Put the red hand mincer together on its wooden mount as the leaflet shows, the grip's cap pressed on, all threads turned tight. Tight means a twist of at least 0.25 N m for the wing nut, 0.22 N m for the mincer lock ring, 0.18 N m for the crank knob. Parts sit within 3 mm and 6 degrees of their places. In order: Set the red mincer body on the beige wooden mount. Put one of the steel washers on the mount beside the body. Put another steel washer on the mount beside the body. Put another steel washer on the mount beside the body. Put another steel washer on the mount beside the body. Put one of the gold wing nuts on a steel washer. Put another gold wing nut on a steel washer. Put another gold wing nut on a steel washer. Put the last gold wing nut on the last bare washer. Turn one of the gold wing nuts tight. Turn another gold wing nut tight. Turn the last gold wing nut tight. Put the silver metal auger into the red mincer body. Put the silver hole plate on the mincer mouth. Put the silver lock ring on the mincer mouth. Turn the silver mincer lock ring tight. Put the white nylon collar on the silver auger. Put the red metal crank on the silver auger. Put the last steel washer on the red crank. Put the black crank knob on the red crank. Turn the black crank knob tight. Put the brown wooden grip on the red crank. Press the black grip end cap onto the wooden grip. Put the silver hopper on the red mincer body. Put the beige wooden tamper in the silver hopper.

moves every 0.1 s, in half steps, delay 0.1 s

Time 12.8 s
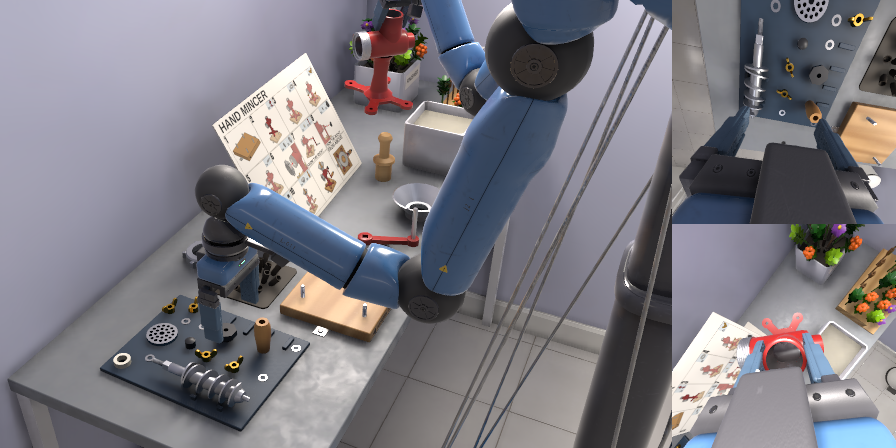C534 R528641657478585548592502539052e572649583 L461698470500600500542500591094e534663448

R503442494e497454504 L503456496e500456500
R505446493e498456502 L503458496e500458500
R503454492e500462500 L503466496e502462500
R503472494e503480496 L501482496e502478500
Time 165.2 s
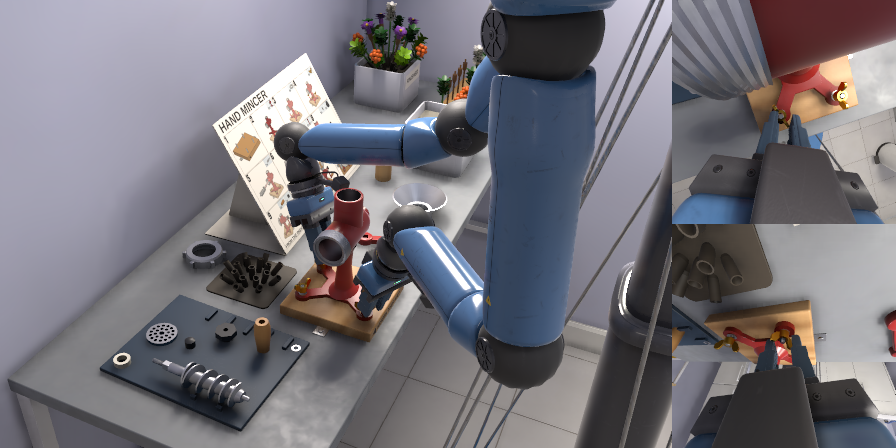C534 R497716535528588462550520584023e554644535 L517717501479593531579498561018e555653409

R493504503500500500500 L493502503500500500500
hold
hold
hold
R488504500500502502500
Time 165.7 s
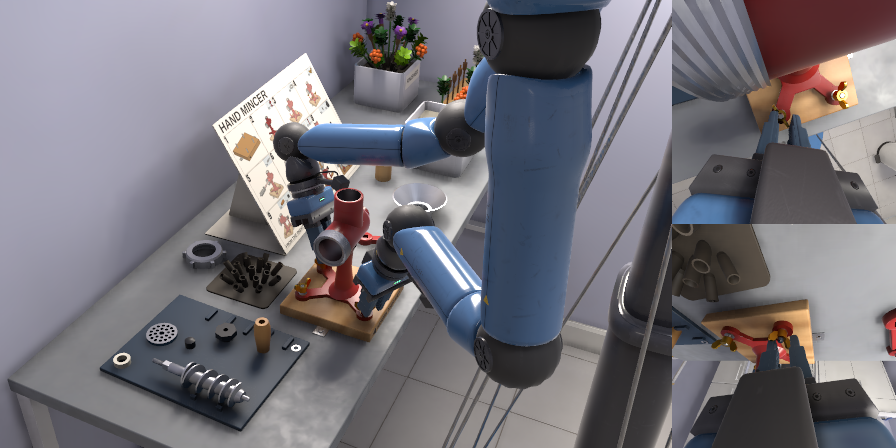C534 R498716535530588463549519585018e554645535 L517717501479593530579498561018e555653409

hold
R486498502 L491496505500498498503
R484488501501502506503 L489486504
R479478503 L485474506
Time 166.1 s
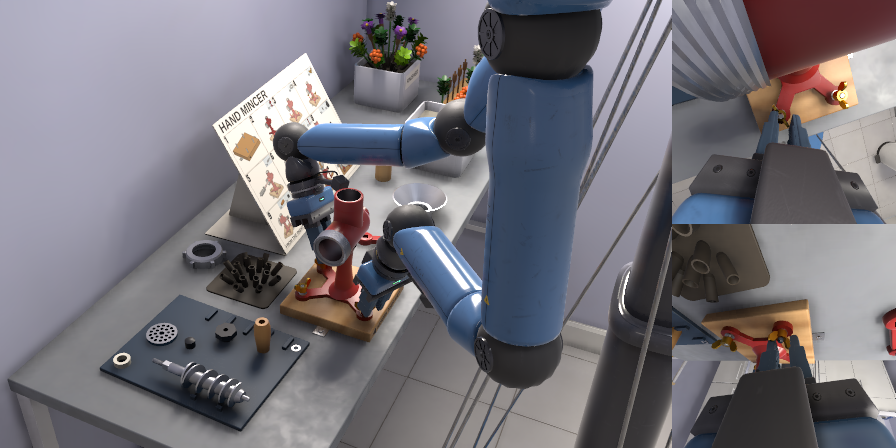C534 R498716535530588462549519585018e553644535 L517717501479593530579498561018e555653409

R477474502501502506503 L483468503502500502500
R483478503501502506500 L490476500
R494488501 L496486501
hold
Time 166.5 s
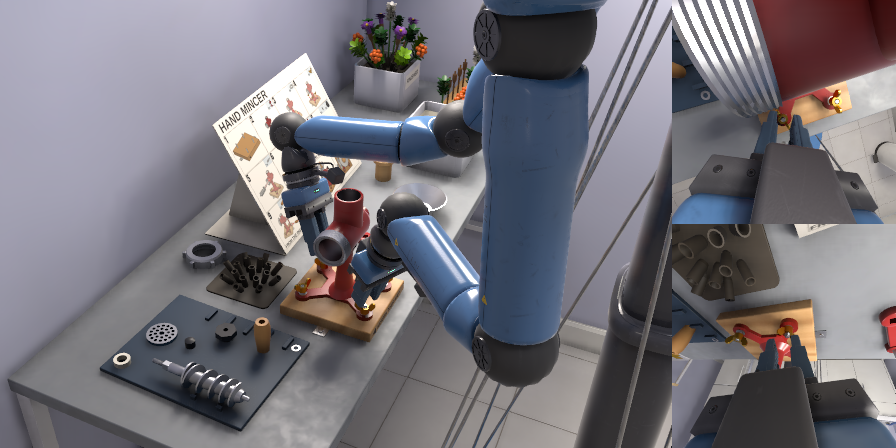C534 R494711535526589463550521584020e554645535 L514711502479593531579498561021e555653409

L502498500
hold
hold
hold
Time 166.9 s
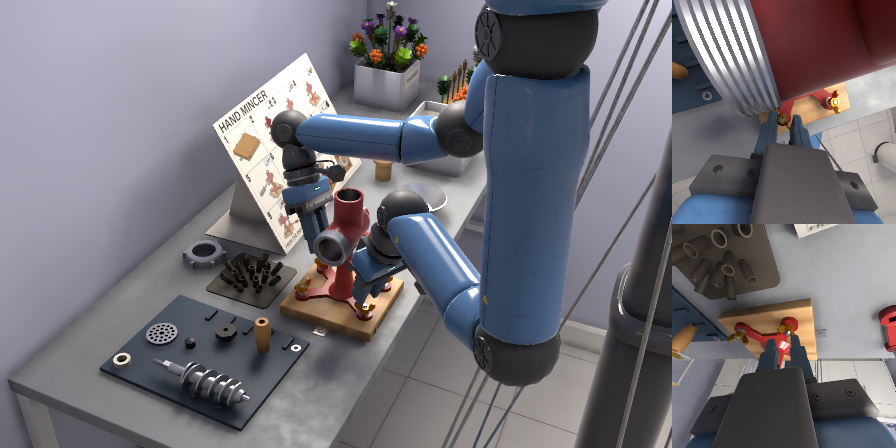C534 R494711536526589463550521584020e555645535 L514711502479593531579498561021e555653409

hold
hold
hold
R500500498
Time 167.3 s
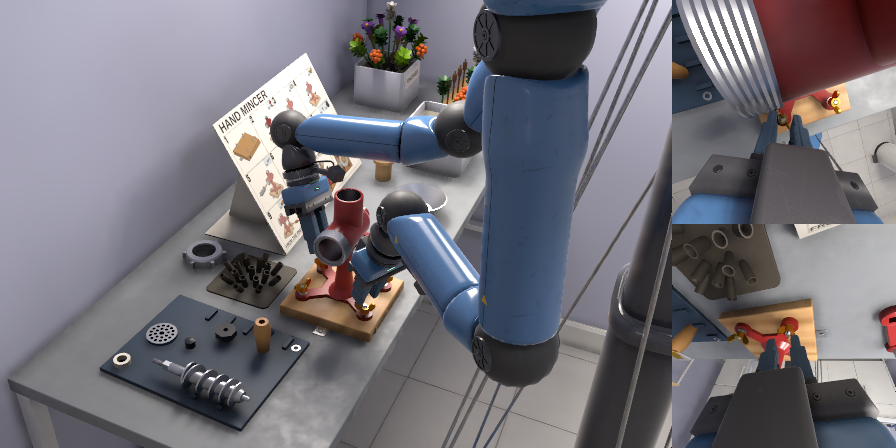C534 R494711535526589463550521584020e555645535 L514711502479593531579498561021e555653409

hold
hold
L500498500500494498500
L500498500506470491500
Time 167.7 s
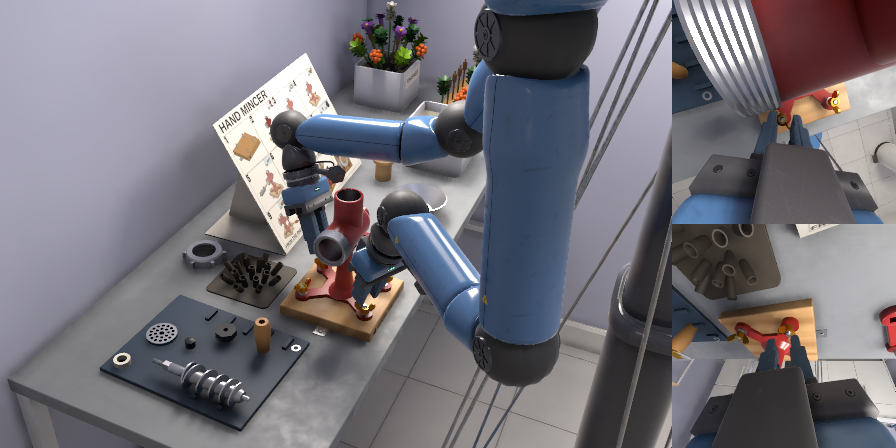C534 R494711535526589463550521584020e555645534 L514711502479593531579498562021e555653409

L500500500513444482500
L500500500516434478500
R502498500500494502500 L500500500516432478500
R500498500489464514500 L500500500516432478500
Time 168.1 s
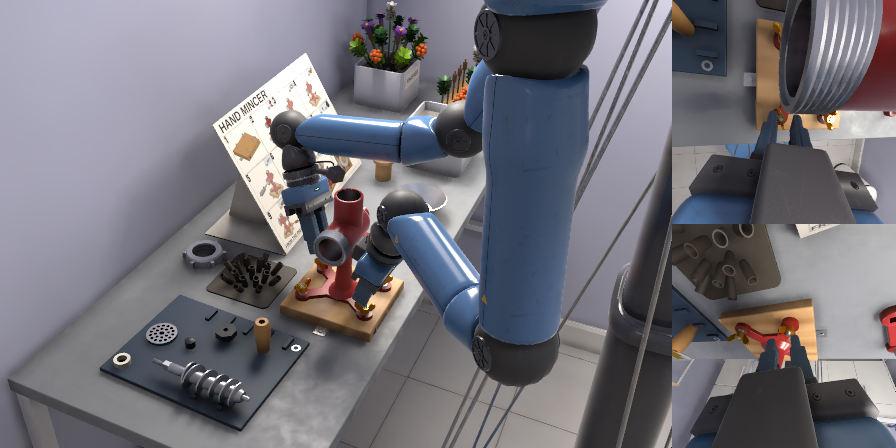C534 R494711535526589463548521585020e555645534 L514711502478593530540480590021e555653410

R500500500479432529500 L500500500515436480500
R500500500476418535500 L504506499508460487500
R502502500478420533500 L506512499
R506506499487448520500 L504520499500498502500
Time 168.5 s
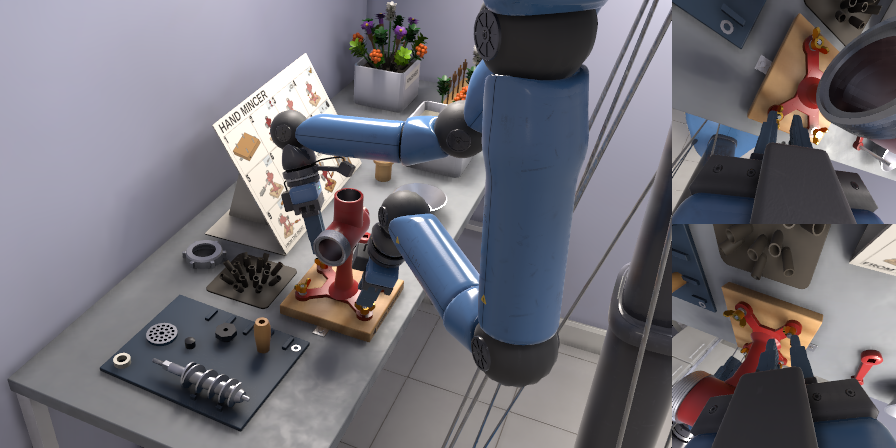C534 R494711535526589463489541591020e555645534 L515712502478593530508471595021e555653410

R508512499 L502524498500500502500
R506518499 L502522500
R504524501500500500500 L500518500498506502496
R500522500 L500510500492530509500
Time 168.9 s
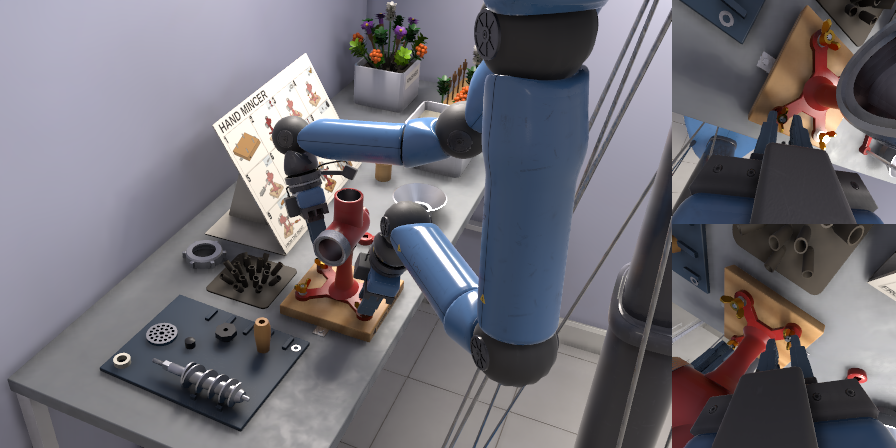C534 R496714535527589463481542589020e555645534 L515717502477593530509472595021e554653410

R500518500500506498497 L500502500487556516500
R500510500511538484500 L500500500484566522500
R500502500521572469500 L500500500484568522500
R500500500526586466500 L500500500484568522500
